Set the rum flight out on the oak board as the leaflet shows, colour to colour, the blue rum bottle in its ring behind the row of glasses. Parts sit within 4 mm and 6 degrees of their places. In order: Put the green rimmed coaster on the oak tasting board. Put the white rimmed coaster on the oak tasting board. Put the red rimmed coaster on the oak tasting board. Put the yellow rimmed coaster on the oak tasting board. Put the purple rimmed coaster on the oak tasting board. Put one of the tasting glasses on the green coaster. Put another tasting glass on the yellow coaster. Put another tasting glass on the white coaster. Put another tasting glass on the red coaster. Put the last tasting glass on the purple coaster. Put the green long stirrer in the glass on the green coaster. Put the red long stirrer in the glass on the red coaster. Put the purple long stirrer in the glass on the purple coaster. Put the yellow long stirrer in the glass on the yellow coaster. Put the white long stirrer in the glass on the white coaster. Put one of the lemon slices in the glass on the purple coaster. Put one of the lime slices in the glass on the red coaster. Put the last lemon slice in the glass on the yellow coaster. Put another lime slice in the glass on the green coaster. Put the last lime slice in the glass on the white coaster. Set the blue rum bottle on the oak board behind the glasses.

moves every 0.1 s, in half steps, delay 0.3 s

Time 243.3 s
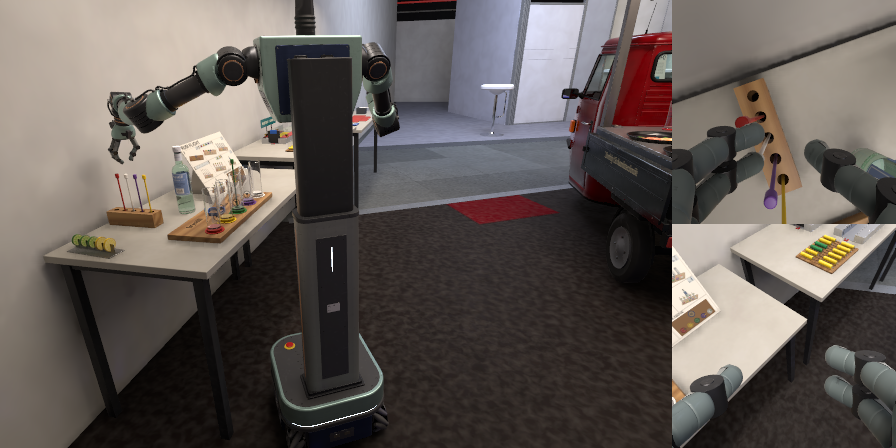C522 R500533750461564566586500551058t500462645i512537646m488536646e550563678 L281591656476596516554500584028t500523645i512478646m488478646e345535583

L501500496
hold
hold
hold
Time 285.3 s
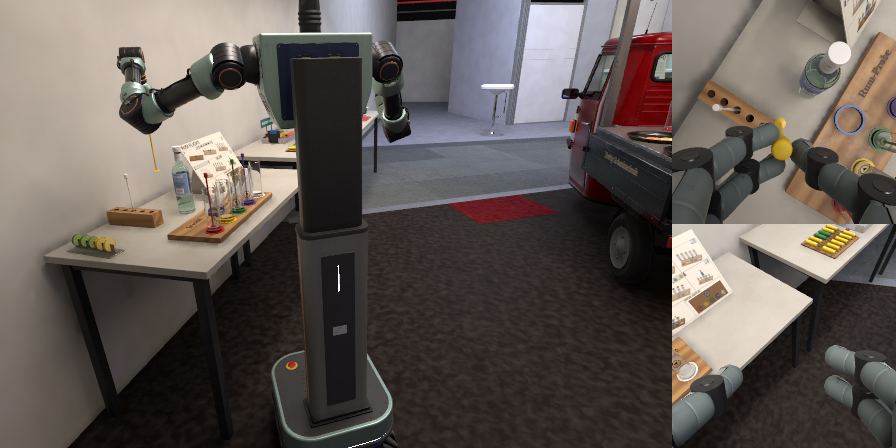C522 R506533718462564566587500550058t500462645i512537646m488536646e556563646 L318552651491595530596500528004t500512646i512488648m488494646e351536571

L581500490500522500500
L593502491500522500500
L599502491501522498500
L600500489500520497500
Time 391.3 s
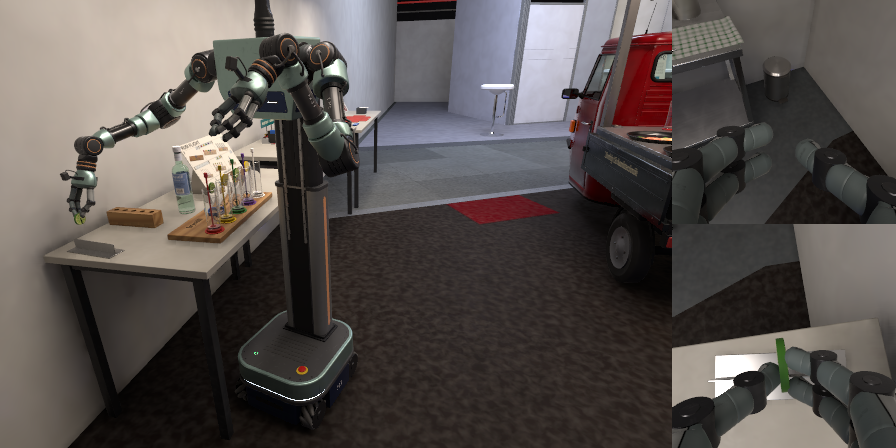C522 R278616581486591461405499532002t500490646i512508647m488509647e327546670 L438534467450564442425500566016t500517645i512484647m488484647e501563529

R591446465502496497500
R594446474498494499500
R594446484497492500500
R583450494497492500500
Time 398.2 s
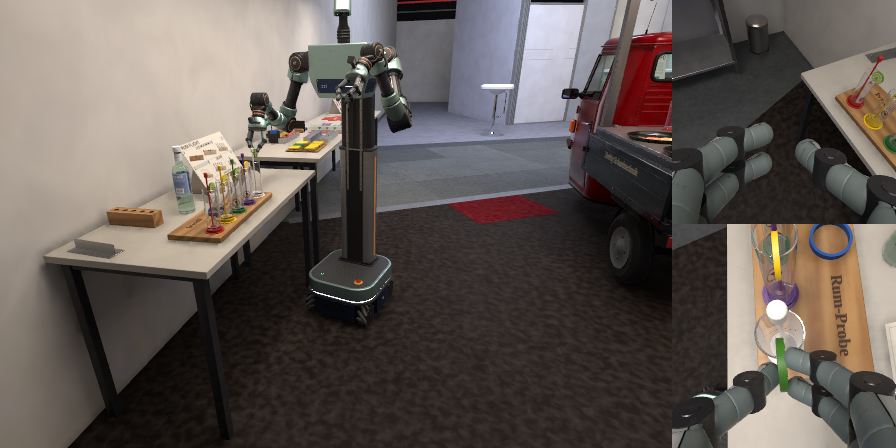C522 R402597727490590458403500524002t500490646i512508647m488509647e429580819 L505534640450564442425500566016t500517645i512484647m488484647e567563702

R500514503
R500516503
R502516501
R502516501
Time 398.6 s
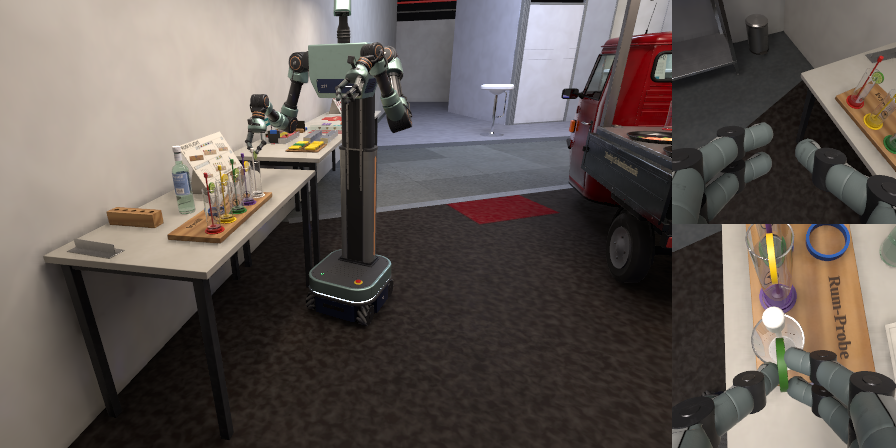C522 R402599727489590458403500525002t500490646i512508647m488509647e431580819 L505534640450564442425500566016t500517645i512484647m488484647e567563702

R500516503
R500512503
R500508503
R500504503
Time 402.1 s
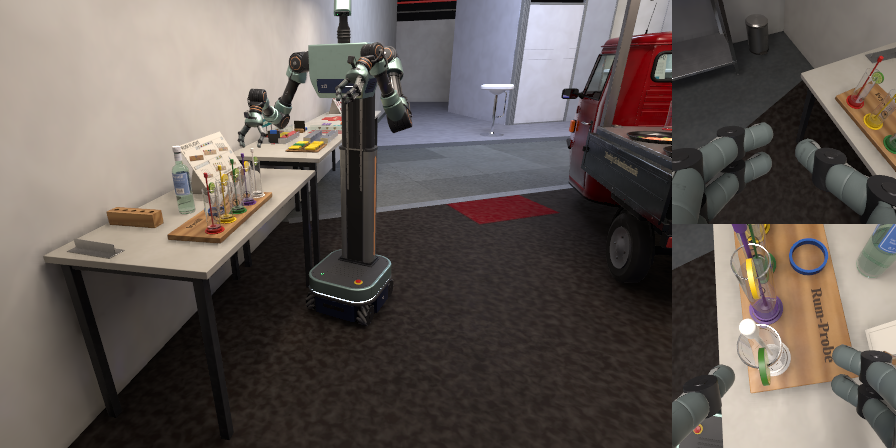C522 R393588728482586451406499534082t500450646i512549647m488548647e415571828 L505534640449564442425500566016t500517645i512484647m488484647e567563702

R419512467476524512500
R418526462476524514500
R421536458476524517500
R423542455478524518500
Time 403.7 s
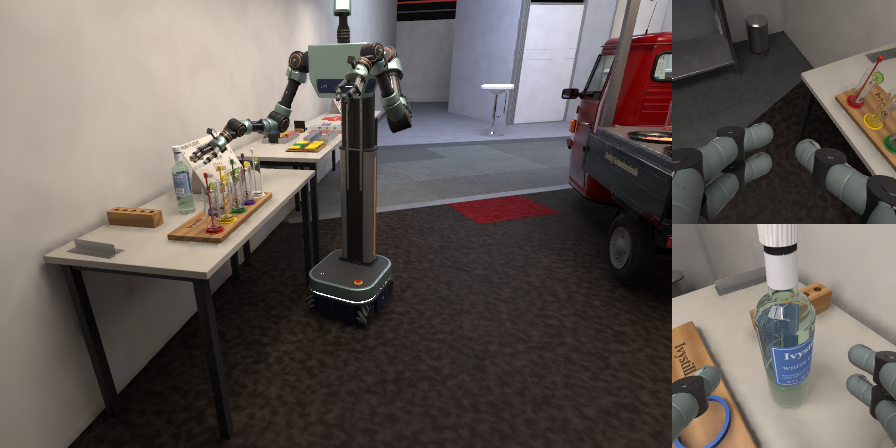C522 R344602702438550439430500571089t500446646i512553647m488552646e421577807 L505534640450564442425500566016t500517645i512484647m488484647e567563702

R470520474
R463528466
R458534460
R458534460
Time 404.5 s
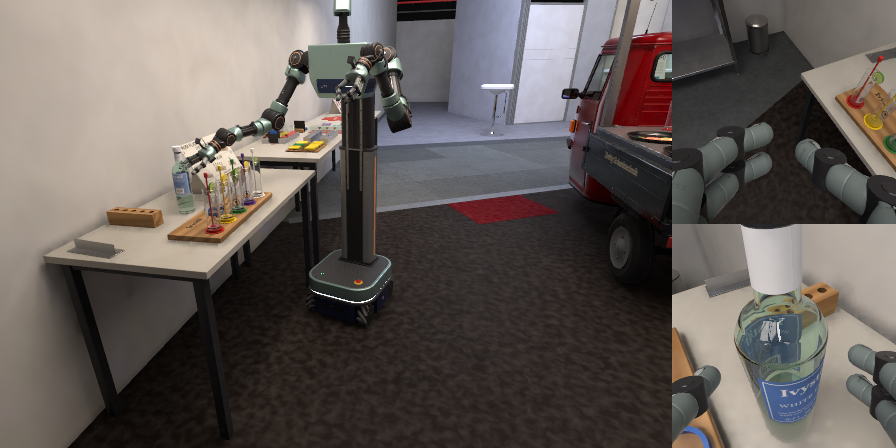C522 R331613690439550439430500571089t500446646i512553647m488552646e416570788 L505534640450564442425500566016t500517645i512484647m488484647e567563702

Ri500488500m500488500
Rt500504500i500489500m500489500
R500498503t500498500i500497500m500496500
R502498501t500511499i500489499m500489499
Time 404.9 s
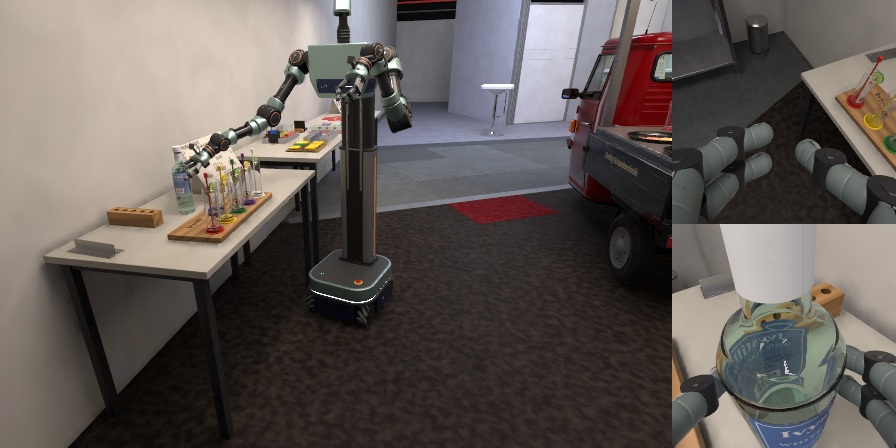C522 R327616686438550439430500571068t500457646i512542647m488542647e413565780 L505534640450564442425500566016t500517645i512484647m488484647e567563702

Rt500525496i500482497m500481497
Rt500528494i500480496m500479496
Rt500532492i500474494m500473494
Ri500473494m500472494
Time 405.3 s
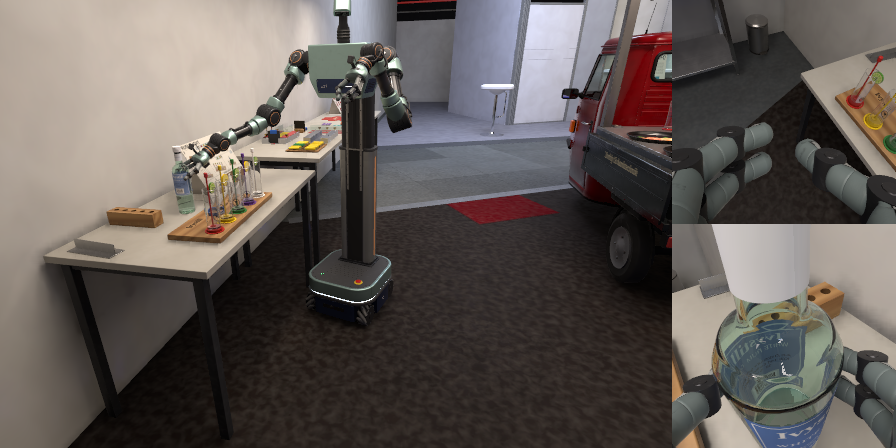C522 R327616686438550439430500571064t500457646i512539647m488539647e413565780 L505534640450564442425500566016t500517645i512484647m488484647e567563702

hold
hold
R500480503
R502462501
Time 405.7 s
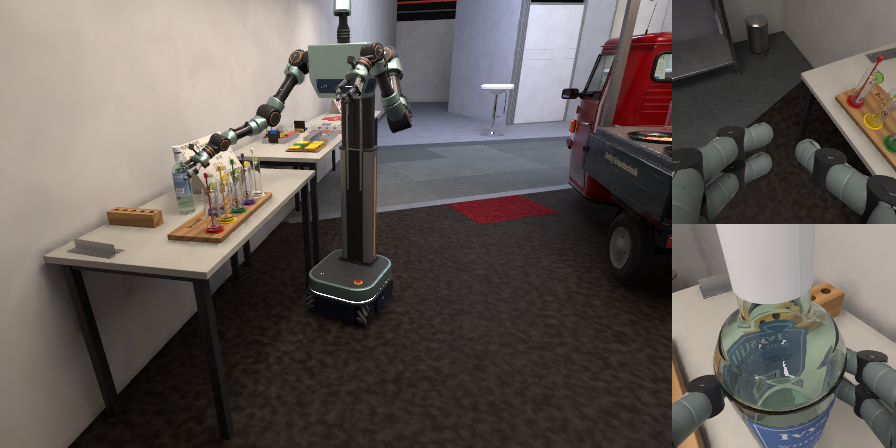C522 R327616686438550439430500571063t500459645i512538647m488539647e413565780 L505534640450564442425500566016t500517645i512484647m488484647e567563702

R508434496499494502500
R525416494499488502500
R547408491499478502500
R566412483499470502500
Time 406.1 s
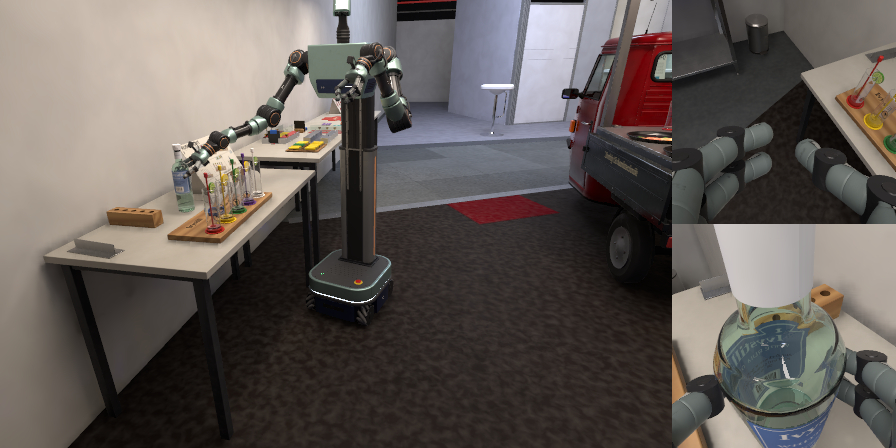C522 R327610685440551438429500570063t500459646i512538647m488539647e413566783 L504534640450564442425500566016t500517645i512484647m488484647e567563702

R581426472499466502500
R587446464497462500500
R589478461498462499500
R588502462500464500500
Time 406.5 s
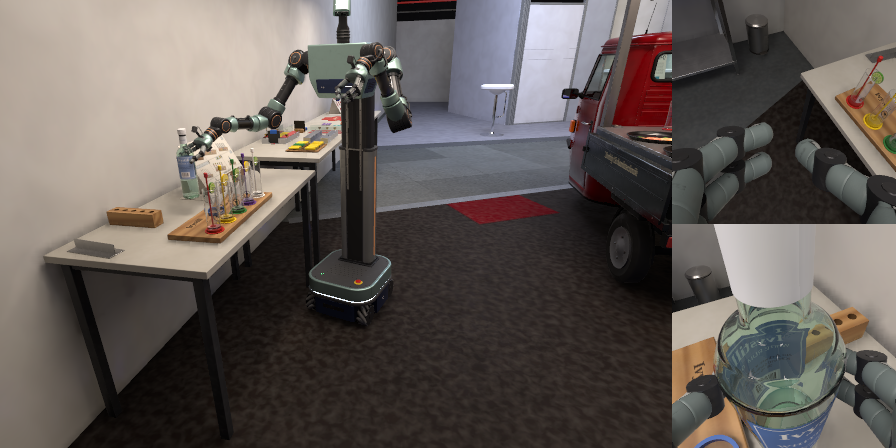C522 R341593681453550428416499555063t500459645i512538647m488539647e414569789 L505534640450564442425500566016t500517645i512484647m488484647e567563702

R573528471500472500500
R555542482497478500500
R531540493497488500500
R516528500
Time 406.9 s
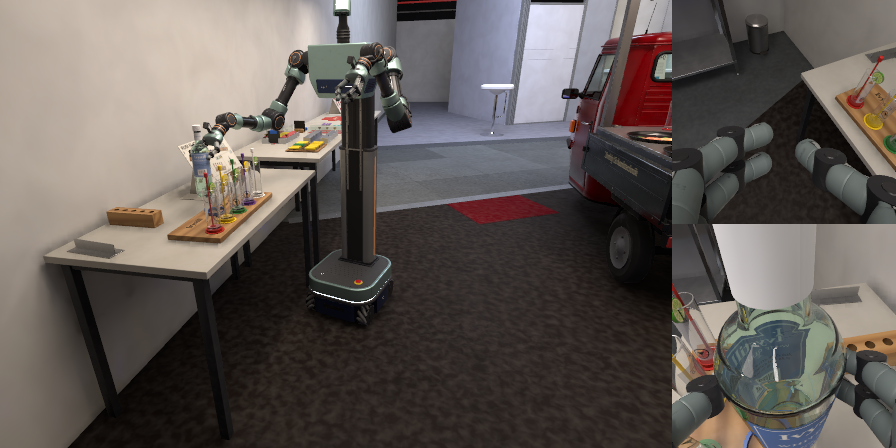C522 R359595673472551418405500532063t500459645i512538647m488539647e418572788 L505534640450564442425500566016t500517645i512484647m488484647e567563702

R506512502500498500500
R503500502
hold
hold
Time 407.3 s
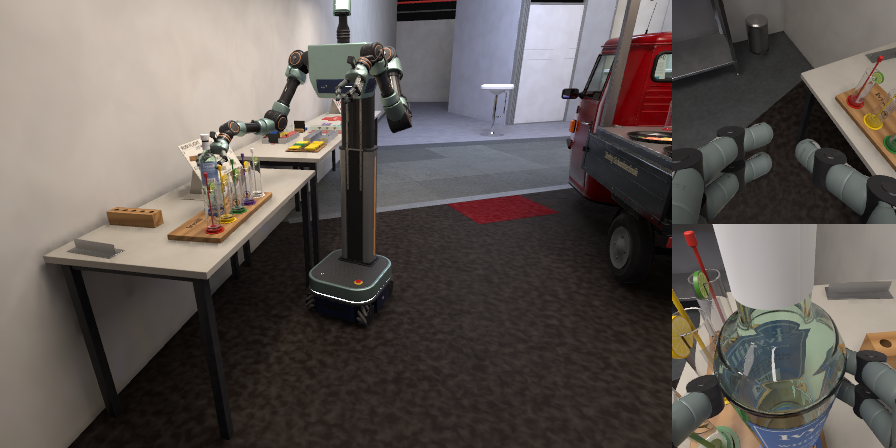C522 R363602671477550417404500526063t500459646i512538647m488539647e421573787 L505534640450564442425500566016t500517645i512484647m488484647e567563702

hold
hold
R503492505
hold
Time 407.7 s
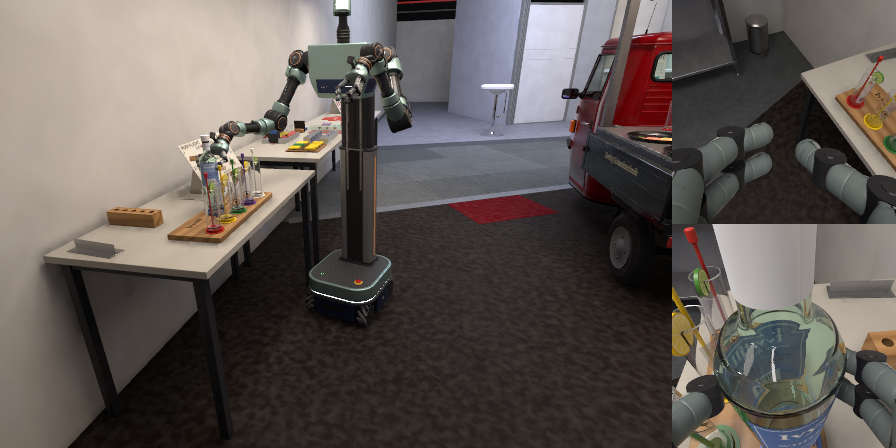C522 R363602671477550417403500526063t500459646i512538647m488539647e421572787 L505534640450564442425500566016t500517645i512484647m488484647e567563702

R502492504
R503492502
hold
hold
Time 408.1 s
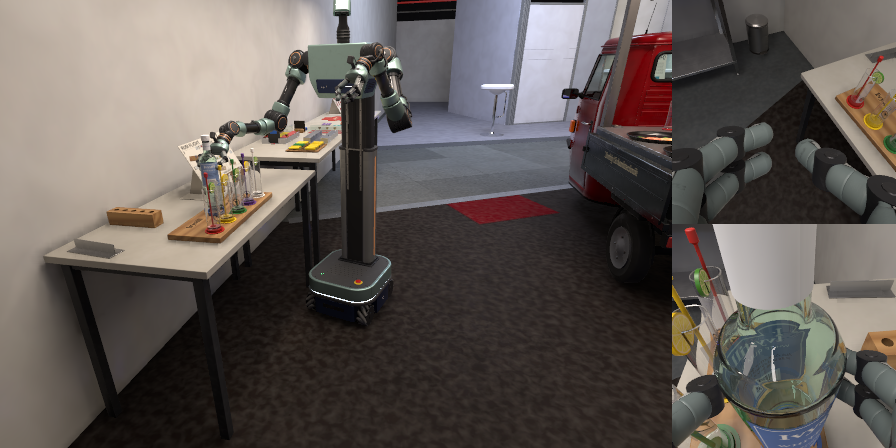C522 R363602672477550417403500526063t500459645i512538647m488539647e421572787 L505534640450564442425500566016t500517645i512484647m488484647e567563702

R501504506500500500500
R497512508503500500500
R497514508
R500510503
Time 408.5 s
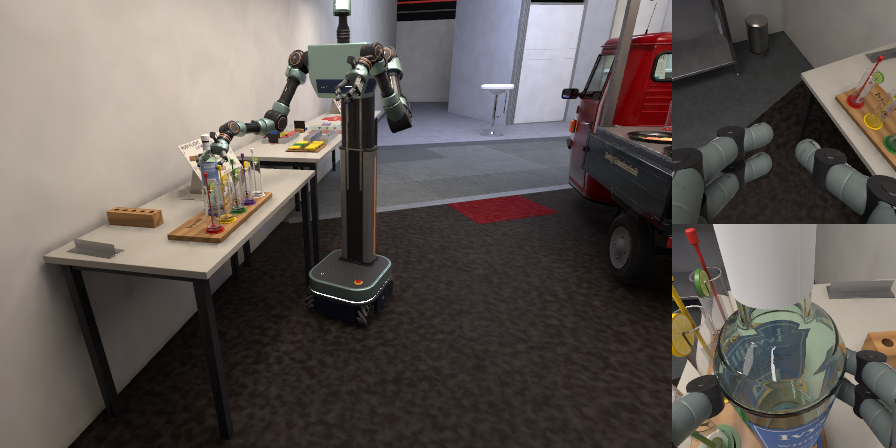C522 R363603672477550417403500526063t500459645i512538647m488539647e421572787 L505534640450564442425500566016t500517645i512484647m488484647e567563702

R503510502
R503504502
R503502505
R503504505
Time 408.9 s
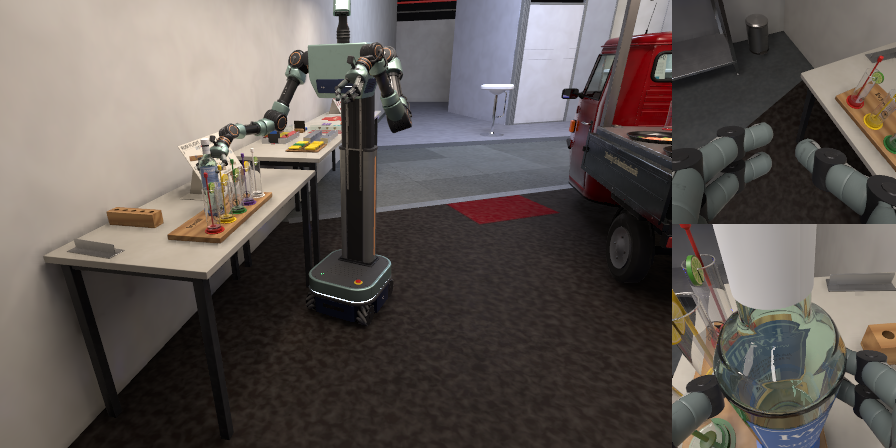C522 R362607672477551417403500526063t500459645i512538647m488539647e421572787 L505534640450564442425500566016t500517645i512484647m488484647e567563702

hold
hold
hold
R502496501t500516498i500486498m500486498
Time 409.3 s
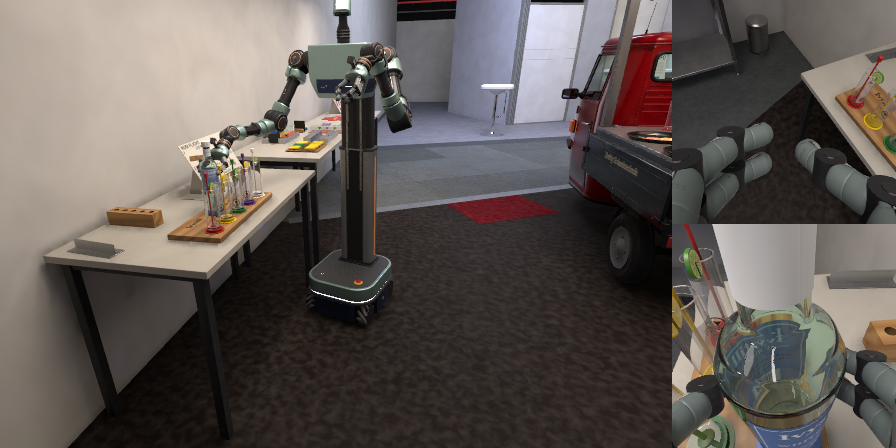C522 R362609672477551417403500526063t500459645i512538647m488539647e421572787 L505534640450564442425500566016t500517645i512484647m488484647e567563702

Rt500499500i500500501m500499500
Rt500499500i500501500m500501500
Rt500498500i500503500m500503500
Rt500497500i500503500m500504500
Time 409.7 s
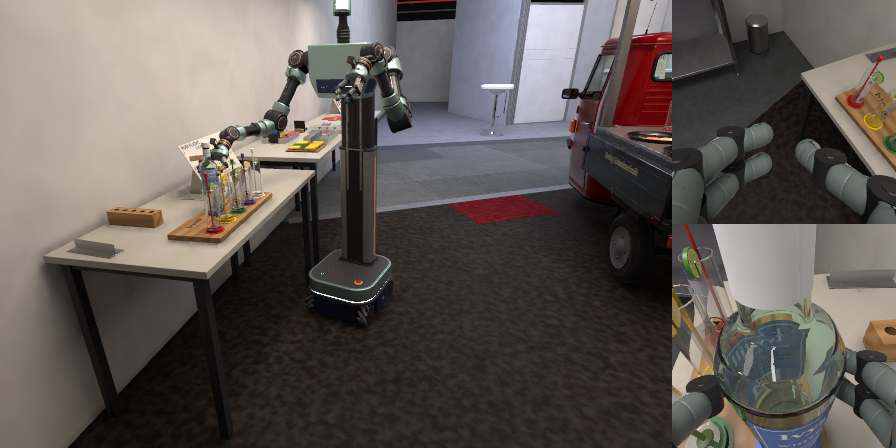C522 R362609672477551417403500526064t500457646i512539647m488539647e421572786 L505534640450564442425500566016t500517645i512484647m488484647e567563702

Rt500493500i500509500m500508500
Ri500509499
Rt500497500i500506499
hold
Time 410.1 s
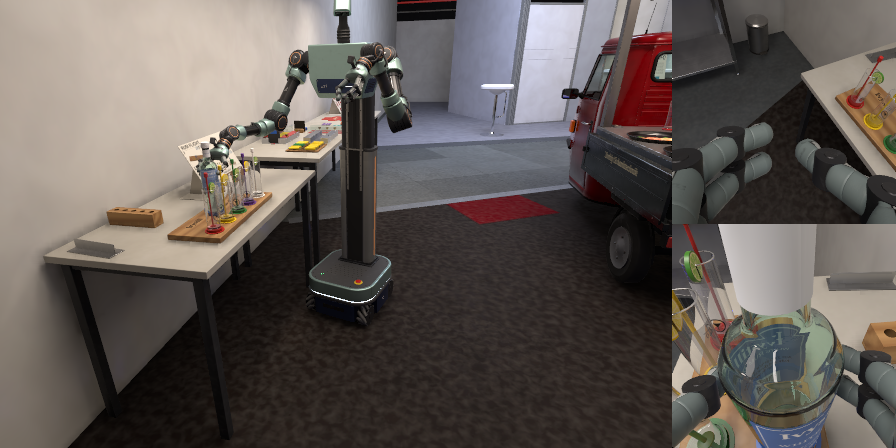C522 R362608672477551417403499526073t500454646i512543647m488544647e421572786 L505534640450564442425500566016t500517645i512484647m488484647e567563702

hold
hold
hold
hold
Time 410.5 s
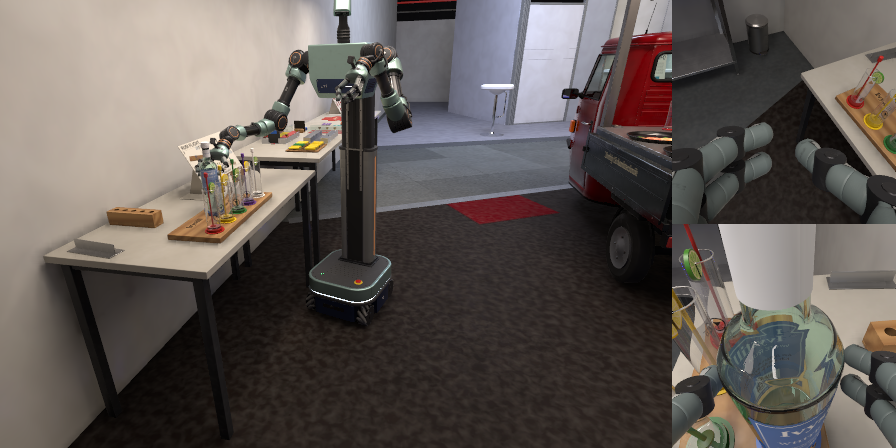C522 R362609672477551417403500526081t500450646i512549646m488548647e421572786 L505534640450564442425500566016t500517645i512484647m488484647e567563702

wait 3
R503492512
R506486522
R508482529
R511478531
R511478534
R509476537
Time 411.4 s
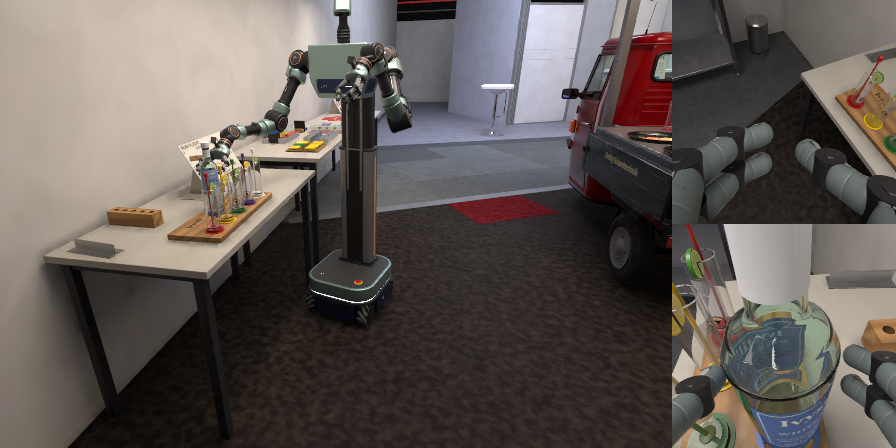C522 R363607675477551417404499526081t500450646i512549646m488548647e421574791 L505534640450564442425500566016t500517645i512484647m488484647e567563702

R511474541
R513472545t500496500i500503500m500504500
R515466545t500488500i500512500m500512500
R516456541t500481500i500520500m500520500
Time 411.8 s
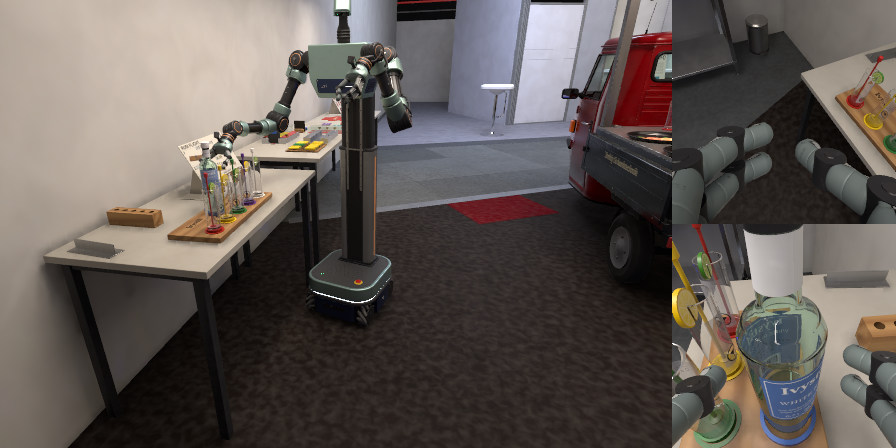C522 R365602682477551417404499526081t500450646i512549646m488548647e421576800 L505534640450564442425500566016t500517645i512484647m488484647e567563702

R520438539501500498500t500479500i500520500m500520500
R526424535504500498500t500484500i500514500m500515500
R530412533t500493500i500507500
R533404533504500498500t500498500m500503500
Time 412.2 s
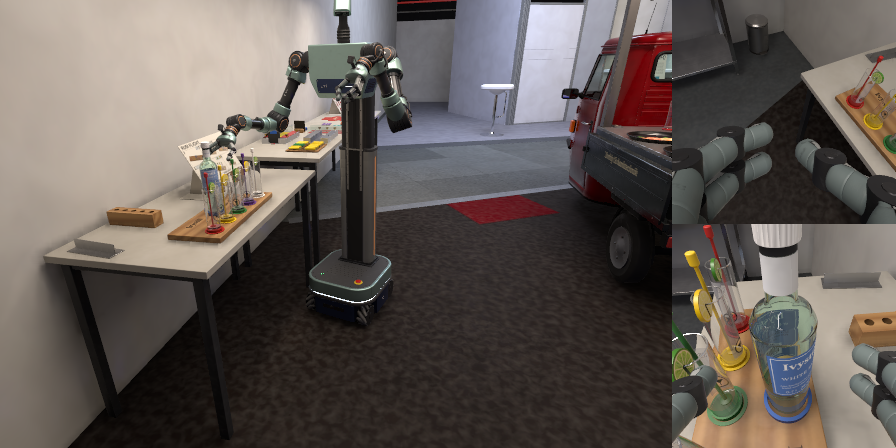C522 R368594691477552417404500526110t500436646i512563647m488563647e418575811 L505534640450564442425500566016t500517645i512484647m488484647e567563702

R535402527505500497500
R535400520507500498500t500499499
R536396513507498498500
R536398506507498498500
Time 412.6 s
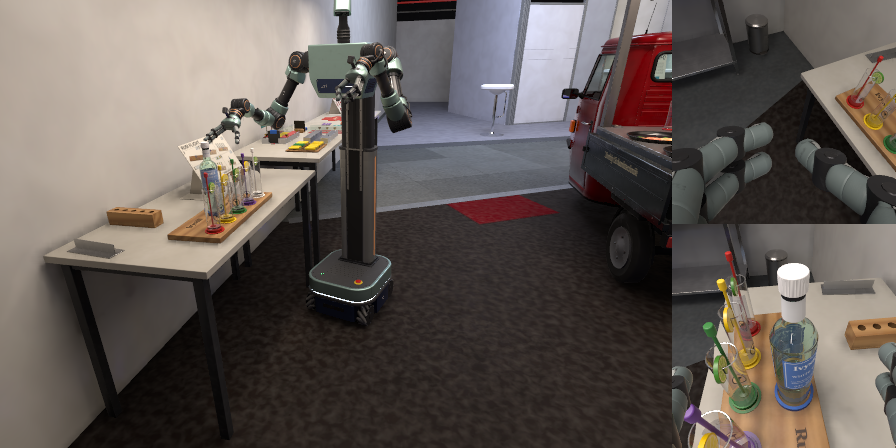C522 R375575699478554419404500527126t500425646i512574647m488574647e412571816 L505534640450564442425500566016t500517645i512484647m488484647e567563702

R537400501510500497500
R537400501510500497500
R533412500507498498500
R529426502506498499500
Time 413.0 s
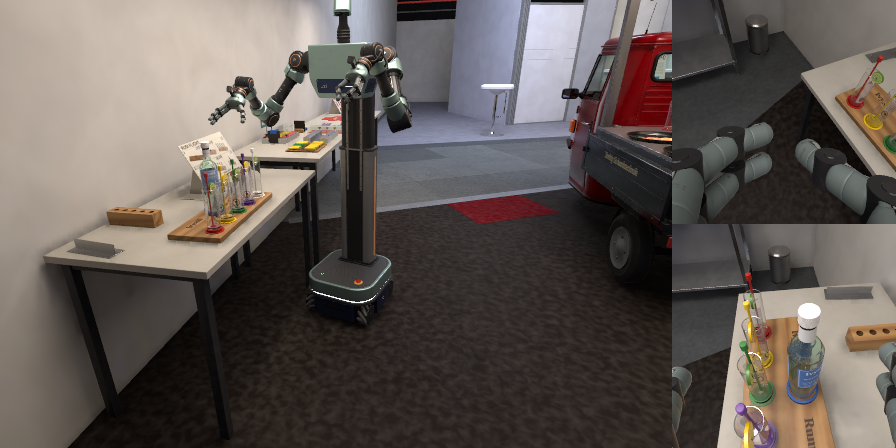C522 R382554701479559422404500526126t500425645i512574647m488574647e406568806 L505534640450564442425500566016t500517645i512484647m488484647e567563702

R520446503506500499500
R512462504
R506480502
hold
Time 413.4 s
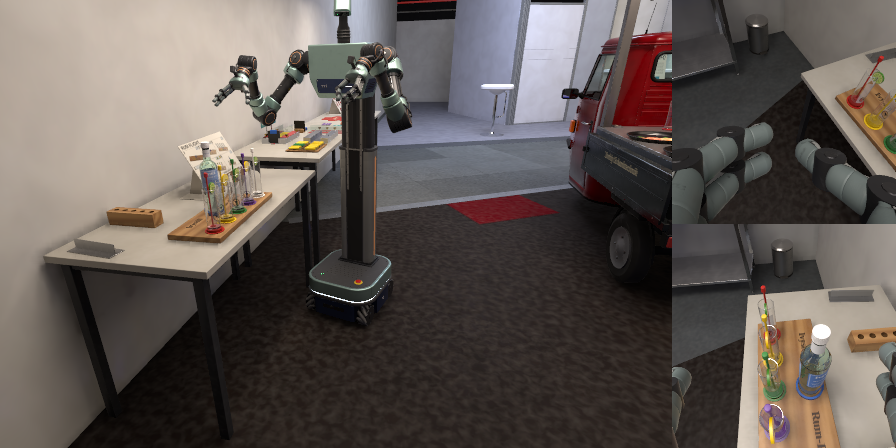C522 R389537701480563425403500526126t500425645i512574647m488574647e406564789 L505534640450564442425500566016t500517645i512484647m488484647e567563702

hold
hold
hold
hold
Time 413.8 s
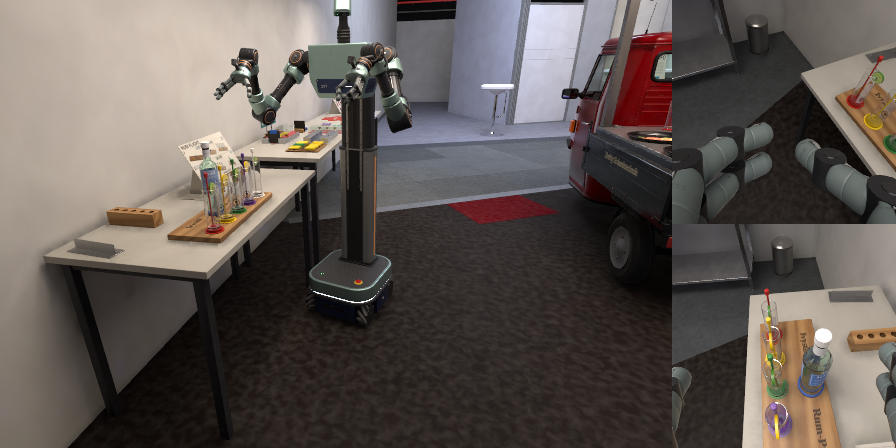C522 R390533701480564426404500526126t500425645i512574647m488574647e406563787 L505534640450564442425500566016t500517645i512484647m488484647e567563702

hold
R502498504
hold
hold
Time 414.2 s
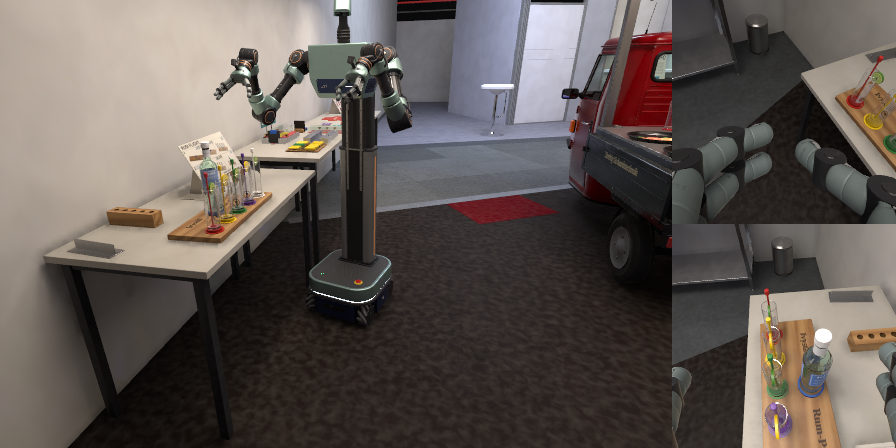C522 R390533701480564426404500526126t500425645i512574647m488574647e406563787 L505534640450564442425500566016t500517645i512484647m488484647e567563702

hold
hold
hold
hold
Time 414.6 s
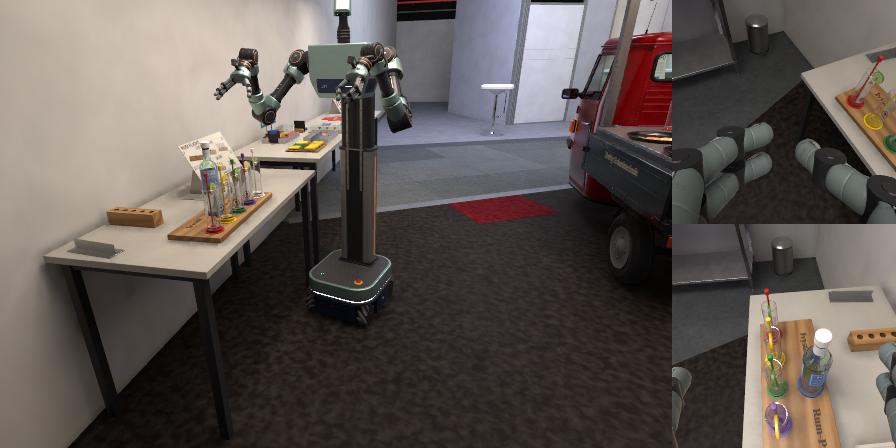C522 R390533701480564426404500526126t500425645i512574647m488574647e406563787 L505534640450564442425500566016t500517645i512484647m488484647e567563702

done
